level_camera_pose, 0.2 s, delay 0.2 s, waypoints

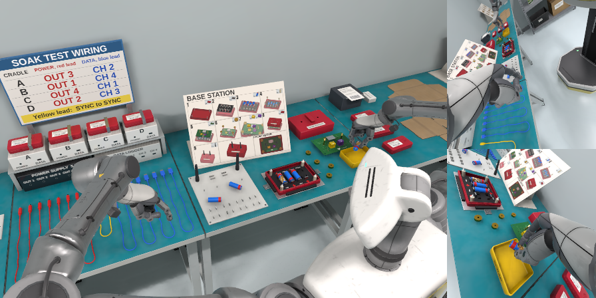R 527 910 1098, -1 100 -1, -86 0 50, 3, tips 17 38 134, 17 66 135, 7 49 67, -11 46 60. L -223 766 598, -12 99 -8, -80 -14 -59, 0, tips 27 -85 102, 31 -119 131, 6 -44 70, -11 -41 63. Base. Camera 998, -1 65 76, 100 1 0
R632727524499600499414500550003t500500500i500500500m500500500r500500500 L444692400488599492420486441000t500500500i500500500m500500500r500500500 B500500500

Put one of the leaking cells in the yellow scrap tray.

R640732528500600500422500562000t501515495i502486495r500499500 L444692399488599492420485441000m501500499r500501501 B499500500
